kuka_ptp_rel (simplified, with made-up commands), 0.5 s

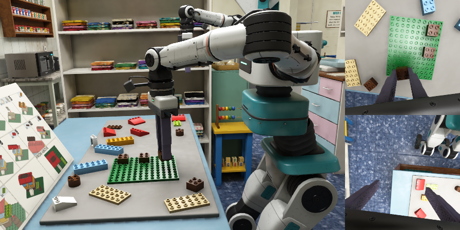R joints -7 114 30 112 -60 100 -147, 341 -377 1080, 0 0 -100, 0 100 0, 128. L joints 117 59 -119 111 -78 81 67, 422 294 914, -1 0 -100, 35 -94 0, 31. Torso joints 323. Base. Camera 368 1077 1222, 3 -97 -25, -100 -3 -3

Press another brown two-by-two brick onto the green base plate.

R: PTP_REL {A1 0.10, A2 0.05, A3 0.06, A4 -0.06, A5 0.10, A6 0.13, A7 -0.01}
L: PTP_REL {A1 -8.81, A2 -15.00, A3 2.38, A4 -28.52, A5 4.34, A6 -1.69, A7 -25.82}
L: GRIP(0.0)
SET_torso({t1 -1.0})
